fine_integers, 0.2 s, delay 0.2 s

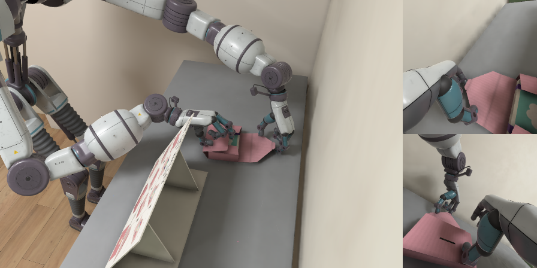R 766 -48 80, 63 -3 -77, 77 -3 63, 47, tips 21 9 140, 22 99 146, 8 54 93. L 922 52 20, -29 -1 -96, -81 54 24, 39, tips 22 -17 145, 23 -98 146, 8 -55 93. Base. Camera 956 -832 886, -23 68 -69, 95 30 -2
76620,-4829,7973,18522,17875,6345,4745,2087,877,14025,2198,9897,14629,848,5427,9308,92182,5189,2030,13820,-25161,-1941,3938,2237,-1684,14529,2260,-9843,14593,816,-5482,9299,0,0,0

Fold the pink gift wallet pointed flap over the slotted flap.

76732,-4847,7676,18493,17826,6380,5091,2057,517,14002,2161,9893,14619,850,5432,9336,91621,5194,1057,14488,-25858,784,3981,2213,-1678,14486,2246,-9922,14624,814,-5481,9289,3,-6,1
